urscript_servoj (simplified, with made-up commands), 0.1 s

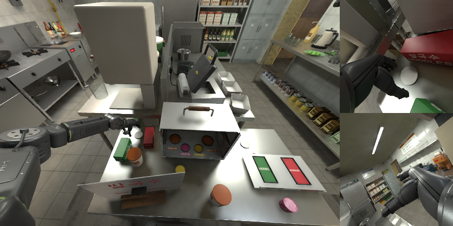R joints 16 108 23 132 41 -67 146, 465 -338 678, 95 27 -14, 30 -89 35, 81, tips 13 -10 103, 18 89 104, 3 90 105, -11 90 102, -24 88 86. L joints 70 45 -102 71 87 -23 -4, 602 251 44, 0 0 -100, -86 51 0, 65, tips 13 0 105, 18 -78 105, 3 -78 105, -10 -79 102, -22 -77 91. Torso joints 757. Base. Camera 135 3 671, 72 4 -70, 5 -100 0
right: servoj([0.2839, 1.8913, 0.3988, 2.3117, 0.7092, -1.1686, 2.5420])
right: rq_move(0)
right: set_thumb([0.013, -0.010, 0.103])
right: set_index([0.018, 0.089, 0.104])
right: set_middle([0.003, 0.090, 0.105])
right: set_ring([-0.011, 0.090, 0.102])
right: set_little([-0.024, 0.088, 0.086])
left: servoj([1.2138, 0.7909, -1.7846, 1.2410, 1.5138, -0.4045, -0.0638])
left: rq_move(49)
left: set_thumb([0.013, 0.000, 0.105])
left: set_index([0.018, -0.078, 0.105])
left: set_middle([0.003, -0.078, 0.105])
left: set_ring([-0.010, -0.079, 0.102])
left: set_little([-0.022, -0.077, 0.091])
set_torso([0.757])
set_base([0.000, 0.000, 0.0000])

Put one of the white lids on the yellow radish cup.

left: servoj([1.2260, 0.7773, -1.8083, 1.2859, 1.3991, -0.3941, 0.0685])
left: set_little([-0.024, -0.080, 0.089])
